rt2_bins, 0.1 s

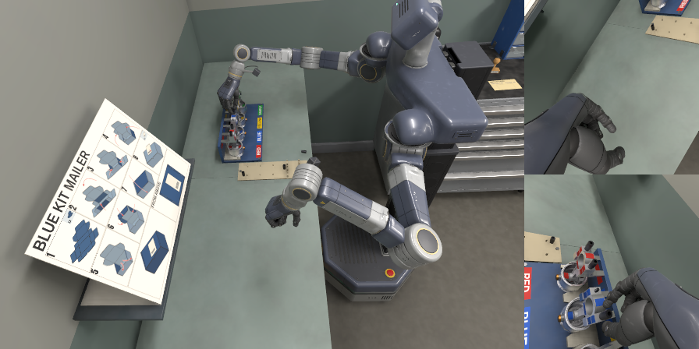R 646 -252 160, 0 0 -100, 63 77 0, 7, tips 9 31 125, 21 61 127, 7 45 72, -10 41 65, -21 40 57. L 419 372 241, -24 11 -96, -88 40 26, 12, tips 15 -27 124, 15 -65 125, 7 -43 74, -10 -40 66, -22 -39 60. Base. Camera 410 880 1074, 8 -64 -77, -100 -2 -9

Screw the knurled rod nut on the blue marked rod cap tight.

0 128 128 128 128 128 128 255 129 129 128 128 126 128 128 128 128 128 128 128 128 128 128 128 128 128 128 128 128 224 128 128 128 128 128 128 128 128 128 128 128 128 128 128 128 128 128 128
